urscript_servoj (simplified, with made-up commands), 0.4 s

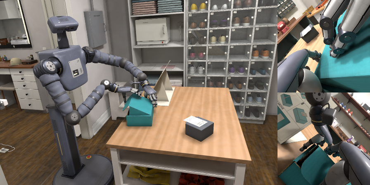R joints 25 7 -59 113 -14 -72 35, 479 96 951, 42 10 -90, 79 45 41, 96, tips 16 -15 122, 21 105 124, 4 106 125, -13 107 122, -28 104 102. L joints 57 49 -75 94 65 -33 6, 588 156 896, 12 -15 -98, -75 63 -19, 96, tips 15 12 123, 23 -108 123, 6 -106 125, -10 -40 66, -22 -39 60. Torso joints 749. Base. Camera 1027 -1155 1523, -35 87 -36, 94 34 -7
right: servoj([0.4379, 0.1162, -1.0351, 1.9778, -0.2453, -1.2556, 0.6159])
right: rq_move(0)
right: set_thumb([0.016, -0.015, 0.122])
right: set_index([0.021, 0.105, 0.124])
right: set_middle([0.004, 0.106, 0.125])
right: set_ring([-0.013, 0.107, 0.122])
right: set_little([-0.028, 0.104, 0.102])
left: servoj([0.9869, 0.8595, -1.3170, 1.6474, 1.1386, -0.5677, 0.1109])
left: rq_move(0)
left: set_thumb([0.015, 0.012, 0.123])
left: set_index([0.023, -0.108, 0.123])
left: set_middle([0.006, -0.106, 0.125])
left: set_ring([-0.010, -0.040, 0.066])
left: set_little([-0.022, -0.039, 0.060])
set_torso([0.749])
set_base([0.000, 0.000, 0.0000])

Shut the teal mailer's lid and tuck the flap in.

right: servoj([0.4861, 0.0862, -1.0005, 1.9005, -0.1845, -1.2376, 0.5957])
right: rq_move(31)
right: set_thumb([0.013, -0.004, 0.125])
right: set_little([-0.028, 0.105, 0.103])
left: servoj([0.9860, 0.8613, -1.3187, 1.6520, 1.1427, -0.5653, 0.1035])
left: set_thumb([0.014, 0.012, 0.123])
left: set_index([0.025, -0.095, 0.127])
left: set_little([-0.021, -0.039, 0.060])
set_base([0.000, 0.000, -0.0005])
